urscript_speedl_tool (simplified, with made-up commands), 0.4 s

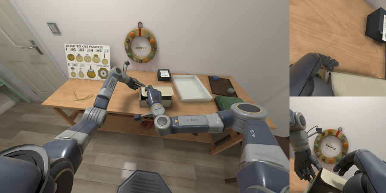R 15 416 415, -22 65 73, 0 -74 67, 42, tips 15 18 124, 23 75 125, 6 75 125, -10 40 66, -21 39 60. L -15 491 589, 89 40 -21, 14 -68 -72, 96, tips 15 10 124, 23 -103 125, 6 -103 125, -10 -41 66, -22 -39 59. Base. Camera 1398, 0 72 70, 100 0 0

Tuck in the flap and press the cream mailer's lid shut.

right: speedl(in_tool([0.010, -0.001, 0.003, -0.03, -0.02, -0.03]), a=5)
right: rq_move(143)
right: set_thumb([0.000, 0.000, 0.000])
right: set_index([0.000, 0.000, 0.000])
right: set_middle([0.000, 0.000, 0.000])
right: set_ring([0.000, 0.000, 0.000])
right: set_little([0.000, 0.000, 0.000])
left: speedl(in_tool([0.001, 0.002, 0.003, 0.00, 0.00, 0.00]), a=5)
left: rq_move(0)
left: set_thumb([-0.002, -0.003, 0.000])
left: set_index([0.000, 0.000, 0.000])
left: set_middle([0.000, 0.000, 0.000])
left: set_ring([0.000, 0.000, 0.000])
left: set_little([0.000, 0.000, 0.000])
set_base([0.000, 0.000, 0.000])
